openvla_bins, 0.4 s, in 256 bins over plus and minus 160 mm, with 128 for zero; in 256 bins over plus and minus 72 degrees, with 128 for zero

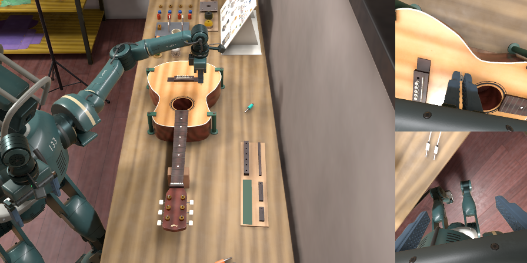R -408 192 1227, 2 72 69, -61 56 -56, 110. L 13 -210 1917, 2 71 70, -2 70 -71, 7. Base. Camera 2132, -2 -72 -69

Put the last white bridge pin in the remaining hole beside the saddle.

128 128 128 128 128 128 255 101 93 169 128 127 129 15 128 128 128
